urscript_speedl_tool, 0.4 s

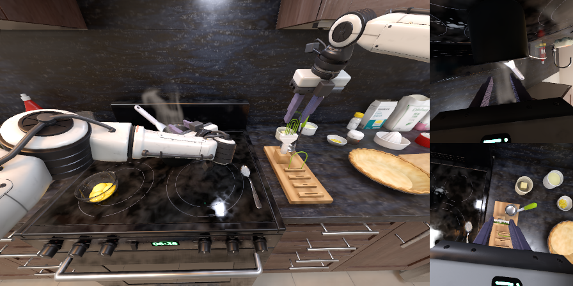R 285 221 468, -1 95 32, 100 0 2, 43. L -139 263 493, -62 14 78, -78 0 -62, 50. Base. Head -6 35. Camera 433, 0 57 82, 100 0 0

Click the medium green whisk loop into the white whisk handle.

speedl(in_tool([-0.009, -0.001, 0.024, 0.00, 0.00, 0.00]), a=5) # right
rq_move(189) # right
speedl(in_tool([0.000, 0.000, 0.000, 0.00, 0.00, 0.00]), a=5) # left
rq_move(156) # left
set_base([0.000, 0.000, 0.000])
set_head([0.00, 0.00])
